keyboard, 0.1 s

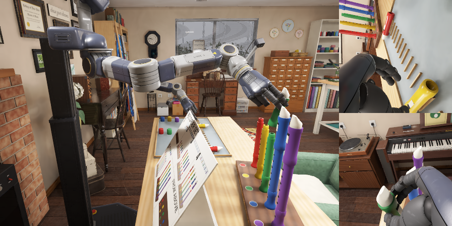R 342 157 620, 71 70 -9, -16 4 -99, 21, tips 15 27 124, 24 63 125, 6 63 125, -10 43 56, -22 42 51. L 158 417 1275, 59 81 -4, -1 6 100, 44, tips 15 -17 124, 23 -76 125, 7 -76 125, -10 -40 66, -22 -39 59. Base. Camera 496, 0 29 96, 100 1 0

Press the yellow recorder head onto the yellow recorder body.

R> f3 s1 x15 L> f2 w1
